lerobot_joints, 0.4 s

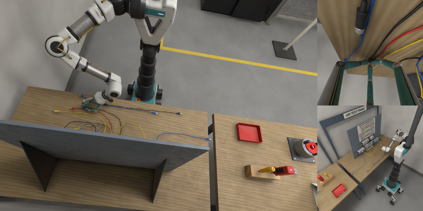R joints 72 45 -129 118 38 -101 106, 426 -378 823, 18 -71 -68, 94 -8 32, 11, tips 0 -13 198, 10 6 198, -9 5 198. Torso joints 456. Base. Camera 911 23 1964, -45 7 -89, -10 99 13
{"j1.pos": 72.1, "j2.pos": 44.7, "j3.pos": -128.7, "j4.pos": 117.6, "j5.pos": 38.4, "j6.pos": -101.4, "j7.pos": 106.1, "grip.pos": 6, "thumb_x.pos": 0.0, "thumb_y.pos": -13.4, "thumb_z.pos": 198.2, "index_x.pos": 9.6, "index_y.pos": 5.5, "index_z.pos": 198.0, "middle_x.pos": -9.3, "middle_y.pos": 5.3, "middle_z.pos": 197.8, "t1.pos": 456.5, "forward.pos": 0.0, "left.pos": 0.0, "turn_left.pos": 0.0}

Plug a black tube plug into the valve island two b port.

{"j1.pos": 71.1, "j2.pos": 44.8, "j3.pos": -128.5, "j4.pos": 117.8, "j5.pos": 38.5, "j6.pos": -101.8, "j7.pos": 107.5, "grip.pos": 12, "thumb_x.pos": 0.0, "thumb_y.pos": -16.4, "thumb_z.pos": 199.5, "index_x.pos": 14.8, "index_y.pos": 8.7, "index_z.pos": 199.6, "middle_x.pos": -14.2, "middle_y.pos": 7.9, "middle_z.pos": 199.5, "t1.pos": 456.5, "forward.pos": 0.0, "left.pos": 0.0, "turn_left.pos": 0.0}
